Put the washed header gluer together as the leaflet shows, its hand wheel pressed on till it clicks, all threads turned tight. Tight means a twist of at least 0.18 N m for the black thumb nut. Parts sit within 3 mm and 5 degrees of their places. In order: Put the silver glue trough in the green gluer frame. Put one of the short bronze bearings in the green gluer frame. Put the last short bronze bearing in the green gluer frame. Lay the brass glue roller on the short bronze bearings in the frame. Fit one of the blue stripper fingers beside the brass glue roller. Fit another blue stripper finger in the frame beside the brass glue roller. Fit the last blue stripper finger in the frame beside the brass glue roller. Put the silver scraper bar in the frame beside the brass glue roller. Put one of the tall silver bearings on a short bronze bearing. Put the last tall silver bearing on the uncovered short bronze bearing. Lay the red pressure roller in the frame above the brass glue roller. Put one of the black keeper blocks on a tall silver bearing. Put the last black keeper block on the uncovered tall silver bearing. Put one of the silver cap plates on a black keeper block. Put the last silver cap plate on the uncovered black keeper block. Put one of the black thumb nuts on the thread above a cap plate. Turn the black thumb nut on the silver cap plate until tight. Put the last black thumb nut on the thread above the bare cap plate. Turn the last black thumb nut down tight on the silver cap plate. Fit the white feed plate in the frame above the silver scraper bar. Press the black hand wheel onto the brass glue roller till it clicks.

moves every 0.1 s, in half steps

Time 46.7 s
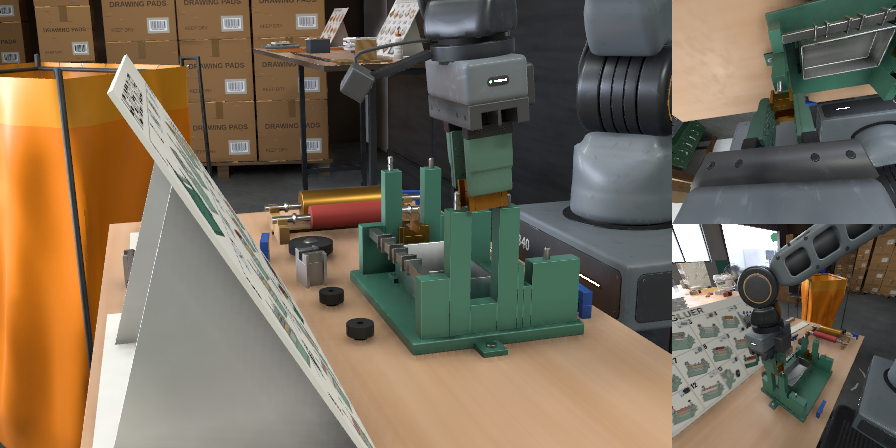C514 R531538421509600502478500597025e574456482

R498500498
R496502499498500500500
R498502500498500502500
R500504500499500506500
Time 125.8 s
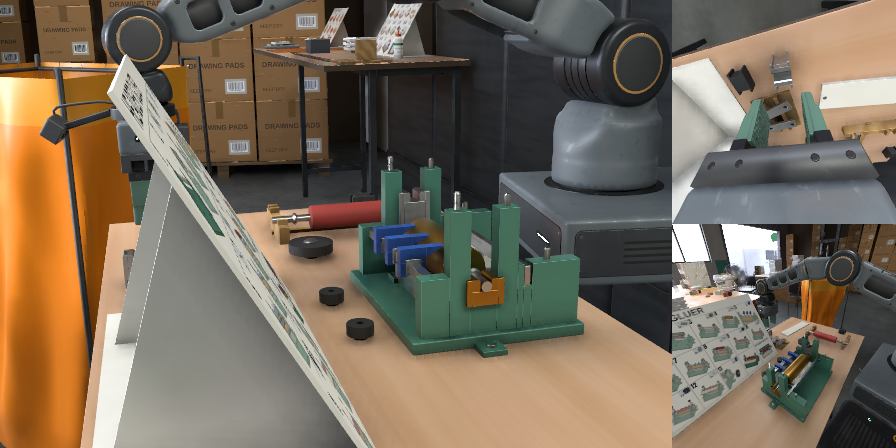C514 R445556471500600500482500598042e523488498

R486524498
R496510499
hold
hold
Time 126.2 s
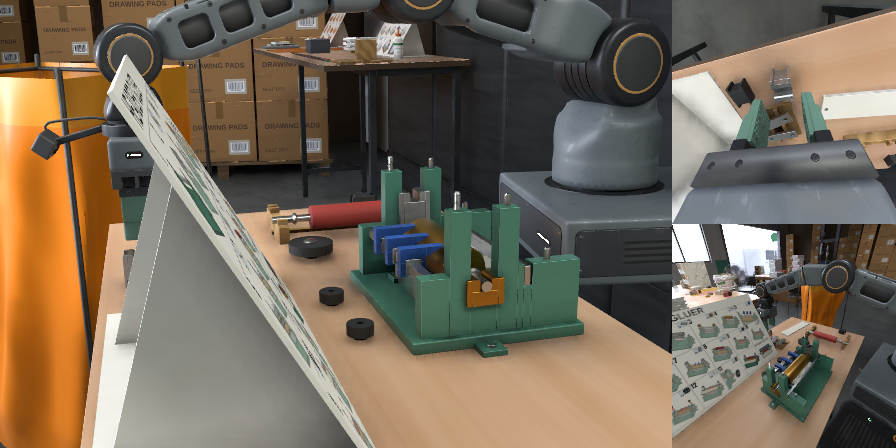C514 R443559471500600500482500598042e521492497

hold
hold
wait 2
R498512500
R498526498
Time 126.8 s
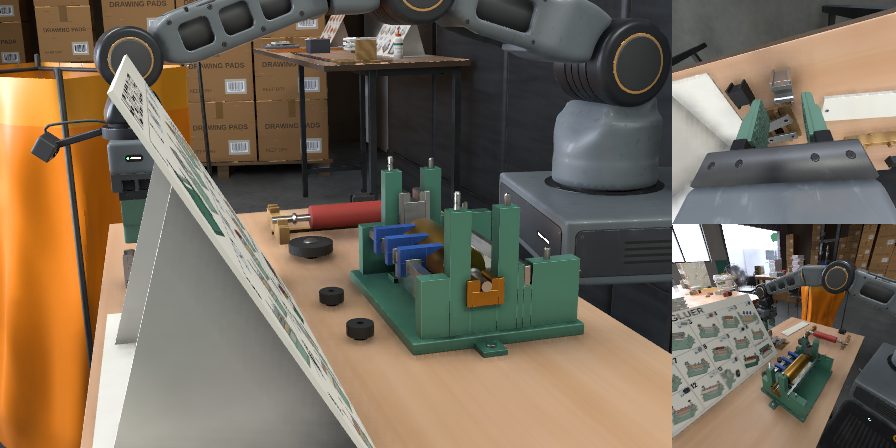C514 R443561471500600500482500598042e521492497

R498538498
R500540498
R500532500
R500522500
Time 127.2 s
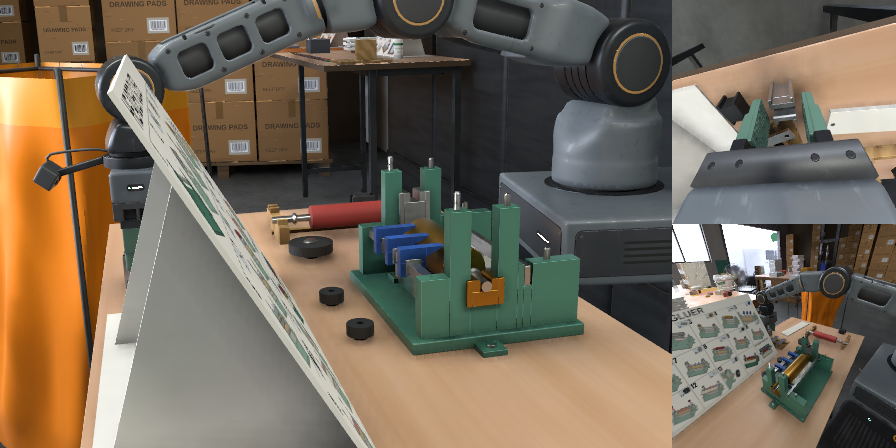C514 R442568470500600500482500598042e520496497

hold
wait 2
R500500500500500500471
hold
hold
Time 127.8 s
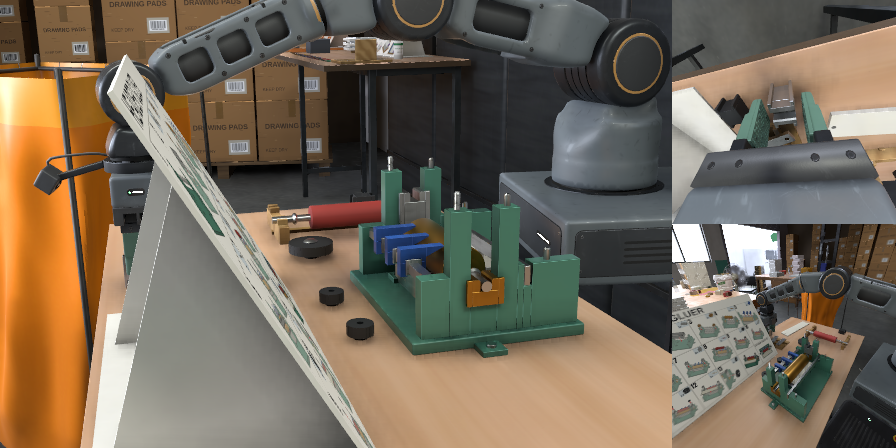C514 R442569470499600500482500598041e520497497

hold
hold
hold
hold
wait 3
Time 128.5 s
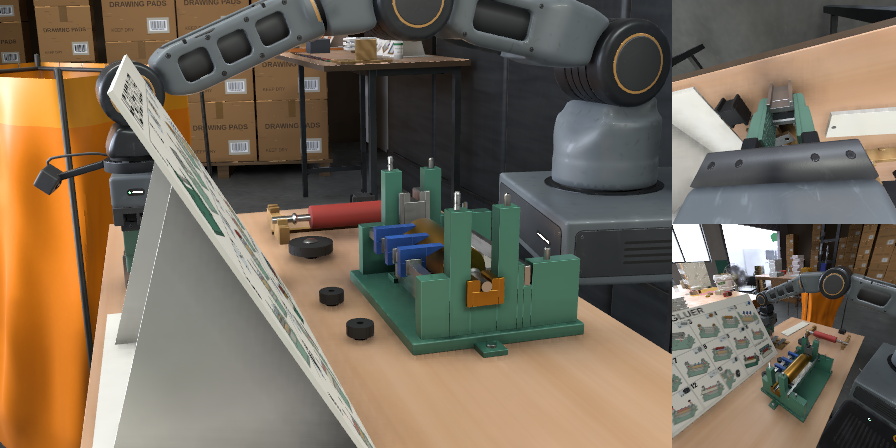C514 R442569470499600500482500598025e520497497

R507484503
R517468503
R541452503
R567446501
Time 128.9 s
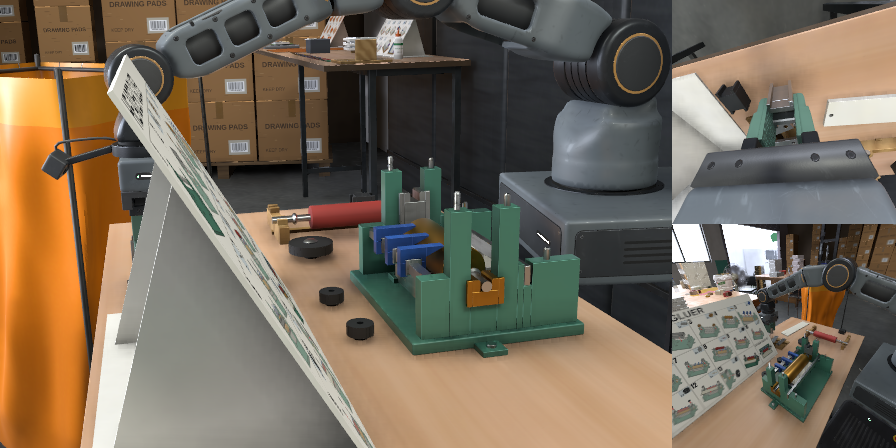C514 R446564471499600500482500598025e523488497

R590438495500500502500
R603434487500498502500
R609436474500498502500
R610442464
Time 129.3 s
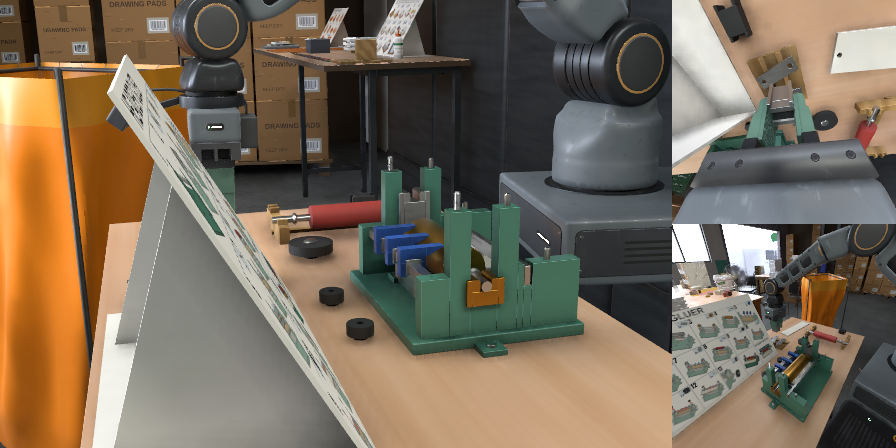C514 R467551468497600500481500598025e539465499

R608446454500498502500
R605450446
R603456439498498502500
R602458431498498502500
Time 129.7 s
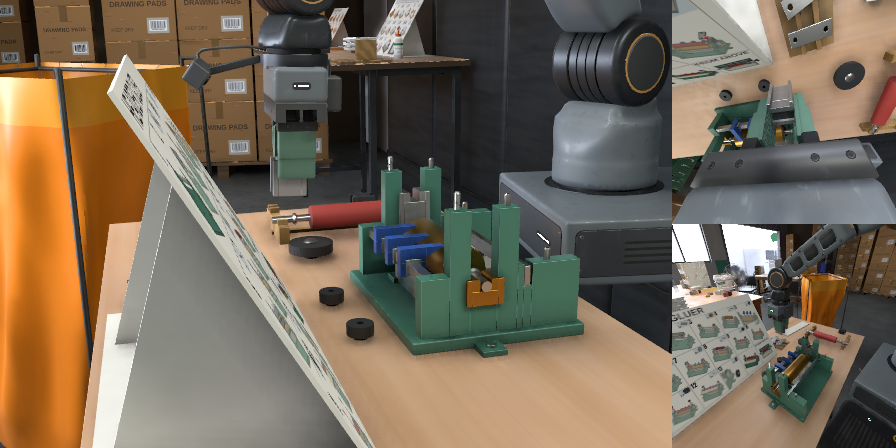C514 R490540458495600499480500598025e556452499

R600462427
R599466423500498502500
R596470418
R593474414498498502500
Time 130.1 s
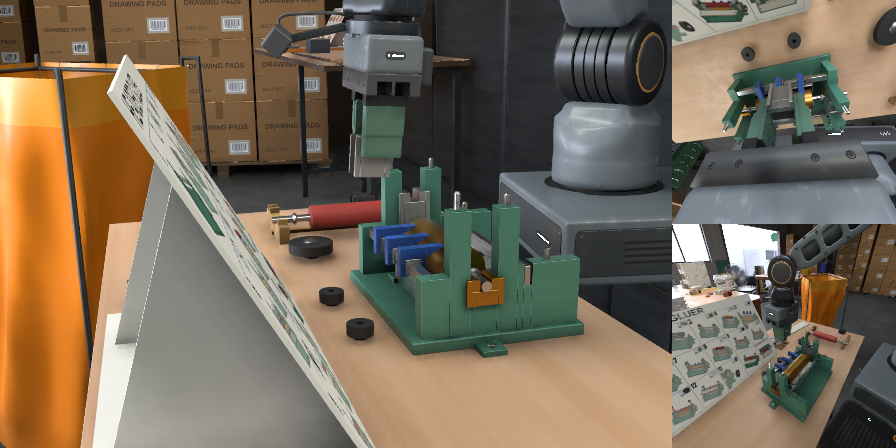C514 R511533442493600499479499598025e568447497

R589480415
R586486415498498500500
R569496428
R550508445500498500500
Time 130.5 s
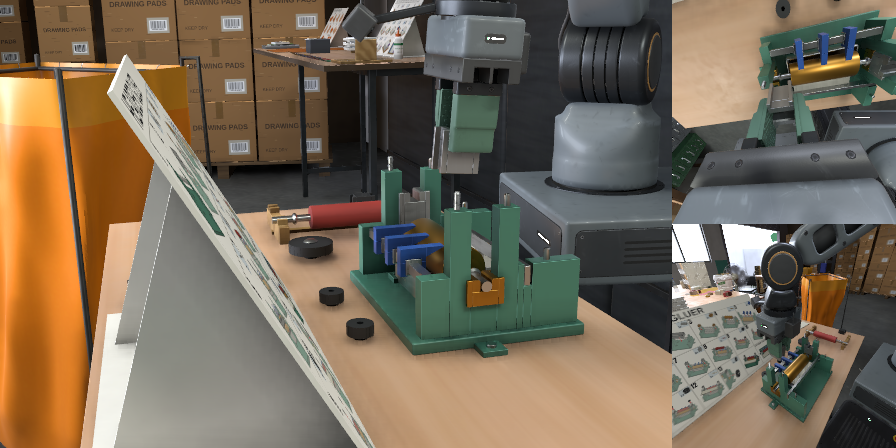C514 R529530426492600498478500598025e574447493

R525524470
R508532487
R502522498
R502508500
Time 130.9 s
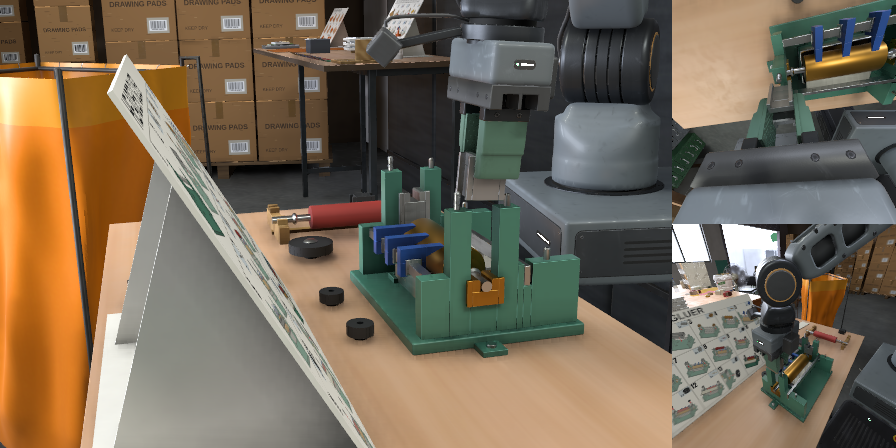C514 R532535422492600498477500597025e573449489

hold
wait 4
R500500500
R502504500498500500500
R502506500
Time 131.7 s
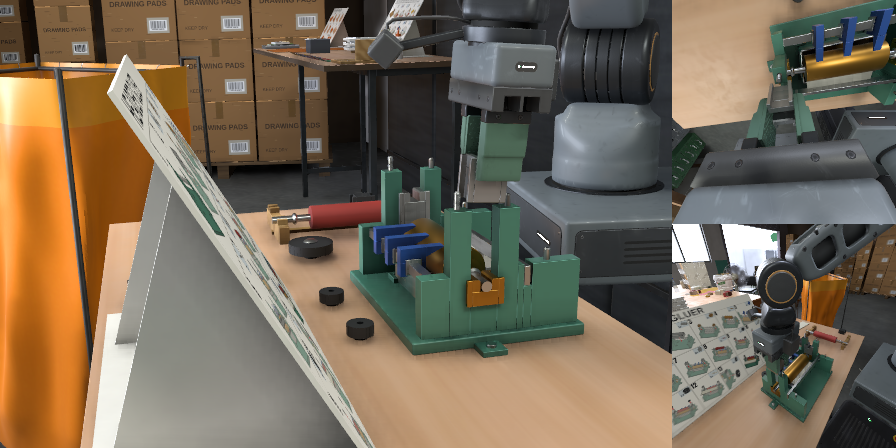C514 R532536422492600498477500597025e573449489

R500506502
R500504502
R500504500
R502502500
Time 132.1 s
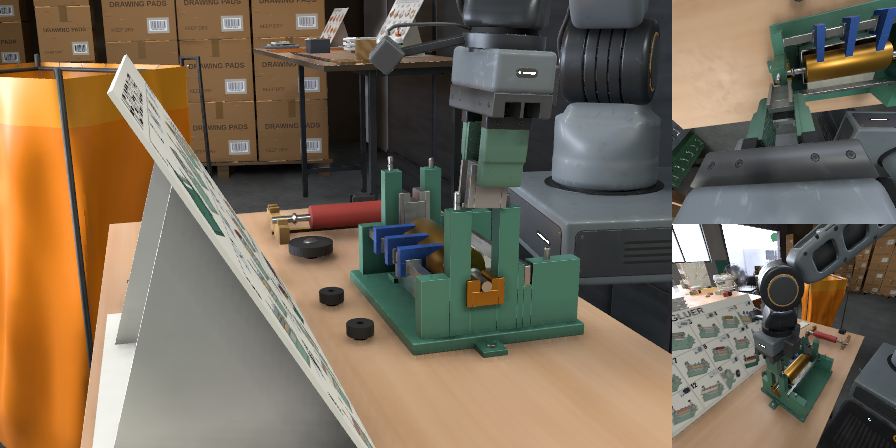C514 R533537422492600497477501597025e573449489

R502502500
R502500502
R502502502500500498500
R500504500501500494500
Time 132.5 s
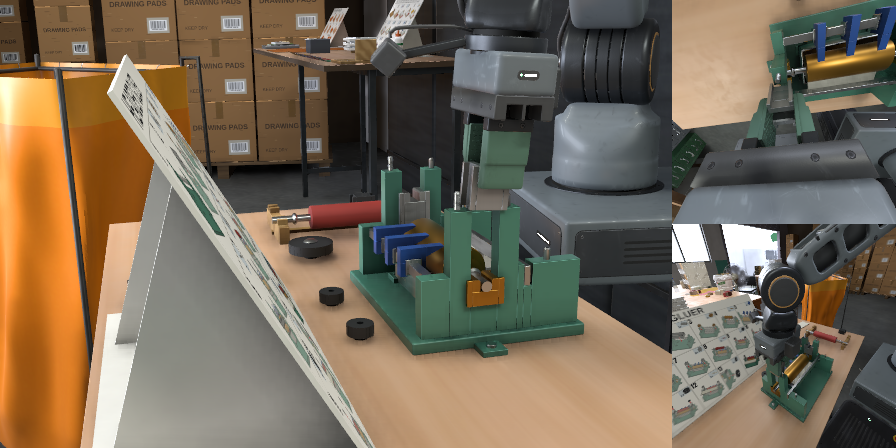C514 R533537422492600497477501597025e573449489

R498506500502500489500
R498506498502500489500
R500502500501500494500
R500500500
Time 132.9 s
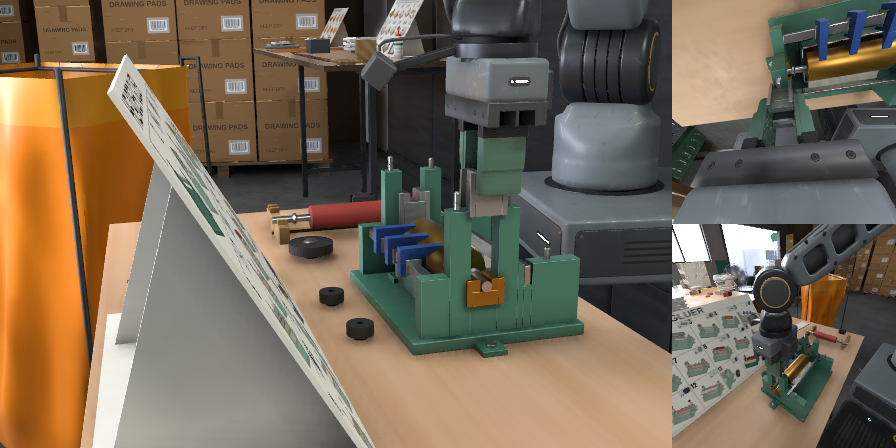C514 R532539421498600498477501597025e572450487

hold
hold
R500512502
R500524502
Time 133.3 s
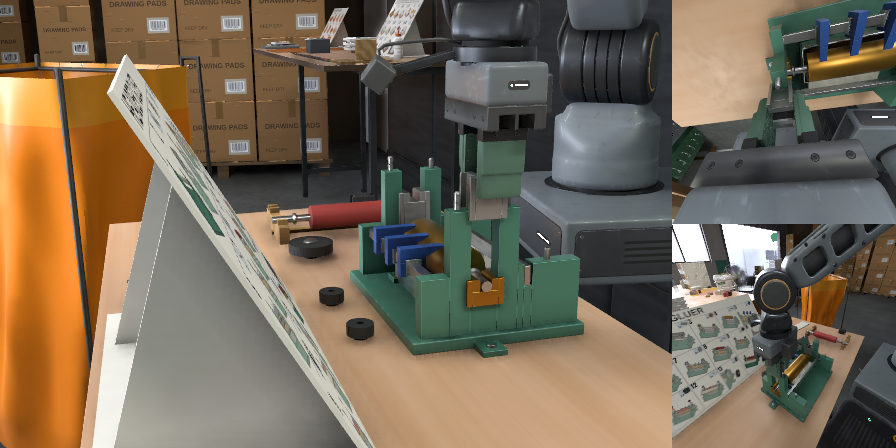C514 R532540422498600498477501597025e571450487

R500538502
R500546500
R500548500
R502540502
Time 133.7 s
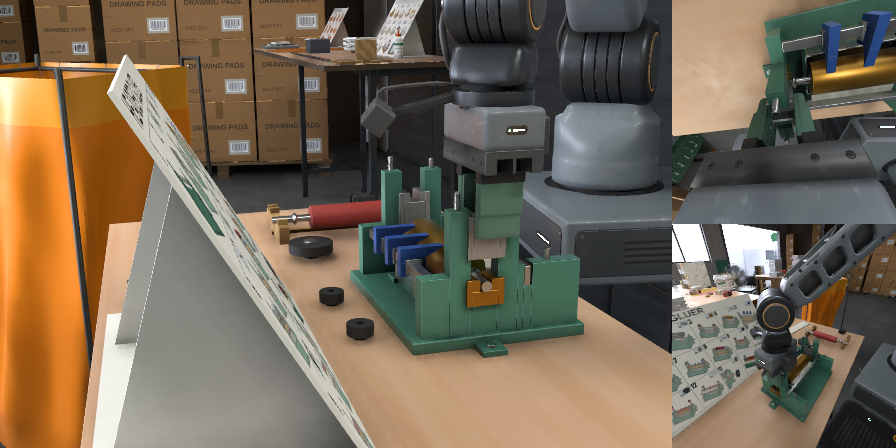C514 R532550421498600499477501597025e569453484

R502528502
R502520502
hold
hold
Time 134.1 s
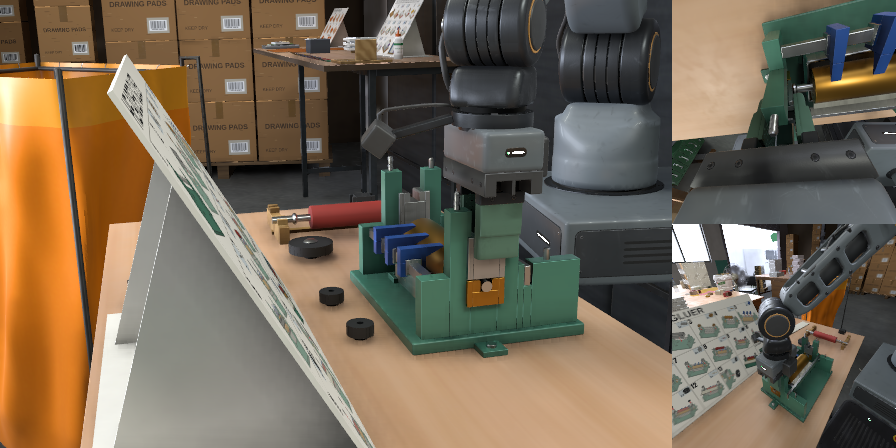C514 R532553422498600498477501597025e568454482

hold
R502500500500500500510
R502500500500500500508
hold
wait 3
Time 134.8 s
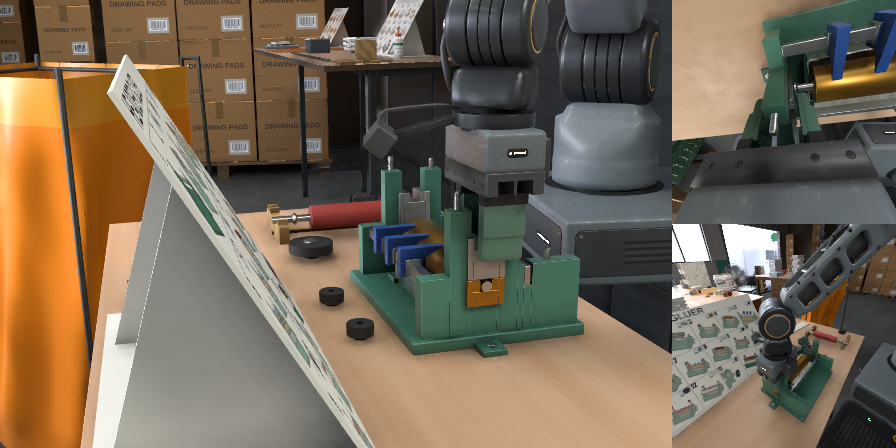C514 R533553421498600498477501597033e568454482

hold
R498500502
hold
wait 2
R500474500
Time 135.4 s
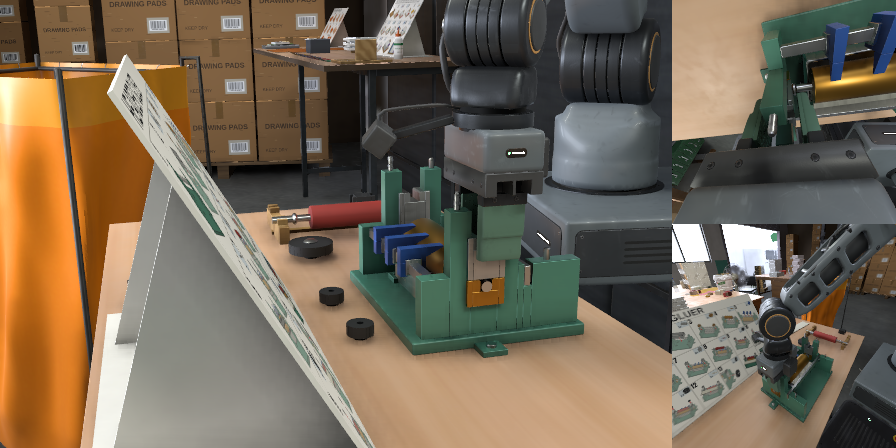C514 R532553422498600498477501597033e568454482

R500448500500500500515
R500428502
R499424506
R491432532
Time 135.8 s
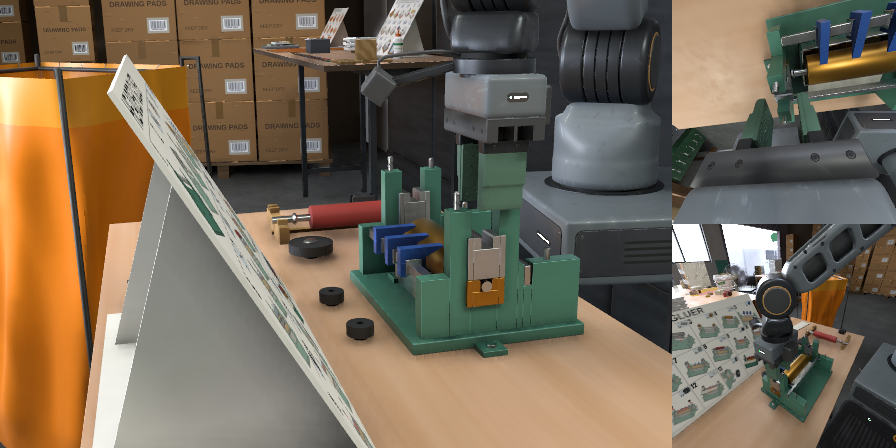C514 R532540422498600498477501597037e571450487

R482446562
R473466594
R468480615
R468494625502502498500
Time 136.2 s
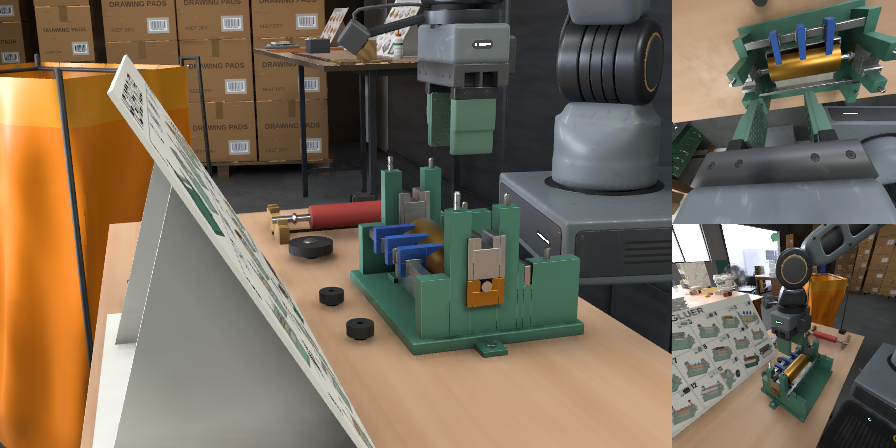C514 R527532440498600498477502597048e575444501

R468502625
R465512623
R465516623
R465522623
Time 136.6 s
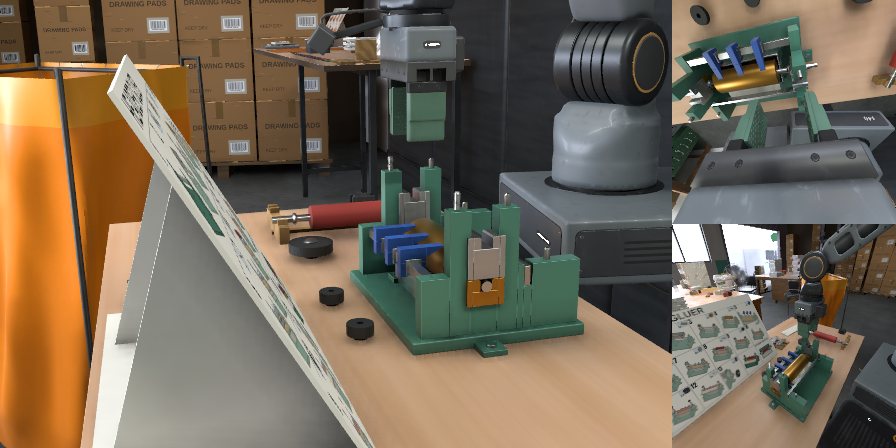C514 R519533466499600498478502598048e578441511

R466526625
R465530623502500500500
R467534621
R467542619
